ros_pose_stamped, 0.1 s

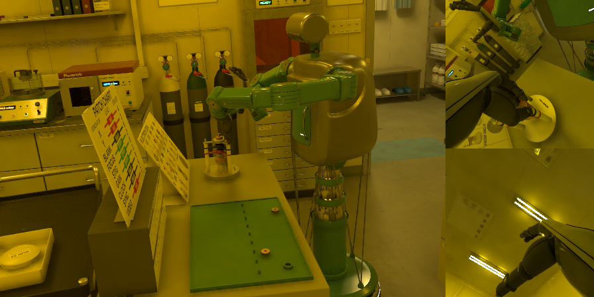R 377 -251 347, 93 0 36, -36 0 93, 96, tips 15 -12 123, 21 106 124, 4 106 125. L 469 55 168, 0 0 -100, 30 96 0, 13, tips 21 -33 123, 24 -61 125, 6 -61 124. Base. Camera 850 1747 702, -20 -93 -31, -97 23 -8
right_pose: {position: {x: 0.3766, y: -0.2512, z: 0.3475}, orientation: {x: 0.399, y: 0.399, z: 0.584, w: 0.584}}
right_gripper: {position: 0.0960}
right_thumb: {thumb_x: 0.0150, thumb_y: -0.0121, thumb_z: 0.1231}
right_index: {index_x: 0.0212, index_y: 0.1057, index_z: 0.1242}
right_middle: {middle_x: 0.0040, middle_y: 0.1064, middle_z: 0.1253}
left_pose: {position: {x: 0.4695, y: 0.0553, z: 0.1676}, orientation: {x: -0.149, y: -0.989, z: 0.000, w: 0.002}}
left_gripper: {position: 0.0129}
left_thumb: {thumb_x: 0.0212, thumb_y: -0.0329, thumb_z: 0.1235}
left_index: {index_x: 0.0244, index_y: -0.0612, index_z: 0.1248}
left_middle: {middle_x: 0.0057, middle_y: -0.0605, middle_z: 0.1239}
base: {forward: 0.0000, left: 0.0000, turn_left: 0.000}

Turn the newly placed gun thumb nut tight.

right_pose: {position: {x: 0.3766, y: -0.2512, z: 0.3474}, orientation: {x: 0.399, y: 0.399, z: 0.584, w: 0.584}}
right_thumb: {thumb_x: 0.0150, thumb_y: -0.0120, thumb_z: 0.1231}
right_index: {index_x: 0.0212, index_y: 0.1056, index_z: 0.1243}
right_middle: {middle_x: 0.0040, middle_y: 0.1063, middle_z: 0.1253}
left_pose: {position: {x: 0.4697, y: 0.0549, z: 0.1676}, orientation: {x: -0.212, y: -0.977, z: 0.000, w: 0.002}}
left_gripper: {position: 0.0001}
left_thumb: {thumb_x: 0.0157, thumb_y: -0.0637, thumb_z: 0.1096}
left_index: {index_x: 0.0215, index_y: -0.0464, index_z: 0.1191}
left_middle: {middle_x: 0.0056, middle_y: -0.0484, middle_z: 0.1179}
